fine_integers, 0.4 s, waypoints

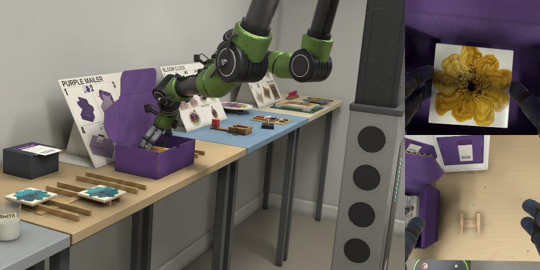R 554 -311 210, 48 3 -88, 7 -100 0, 116, tips 0 -67 146, 12 66 146, -12 66 146. L 576 -71 60, 38 0 -93, -1 -100 0, 85, tips 0 51 145, 12 -51 147, -12 -51 147. Base. Camera -290 1416 491, 41 -88 -21, -90 -44 6
55356,-31088,21045,-30255,-1025,-7781,11591,0,-6715,14565,1152,6590,14622,-1151,6584,14642,57639,-7086,6034,-30830,141,-6010,8471,0,5052,14531,1151,-5139,14652,-1151,-5119,14653,0,0,0

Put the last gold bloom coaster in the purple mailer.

55389,-31098,21019,-30257,-1027,-7775,11593,0,-6708,14570,1152,6598,14614,-1152,6606,14721,57652,-7080,5999,-30839,132,-6012,8446,0,5208,14530,1152,-5244,14701,-1152,-5224,14702,1,-10,-1
